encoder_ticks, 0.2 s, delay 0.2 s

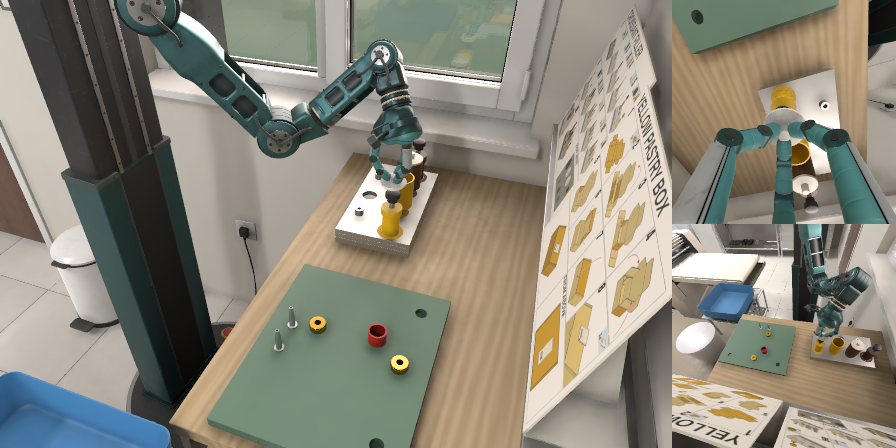R joints -35 30 100 -42 -112 -127, 481 198 198, 0 0 -100, -76 65 0, 10, tips 0 -13 151, 12 7 152, -10 6 152. Torso joints 780. Base. Camera 793 -720 810, -35 71 -61, 90 44 -1
1647,2391,3185,1567,778,600,10,0,-13,151,12,7,152,-10,6,152,780,0,0,2048

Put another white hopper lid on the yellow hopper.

1559,2450,3039,1566,801,712,0,0,-2,146,-4,-2,143,4,-2,144,780,0,0,2048
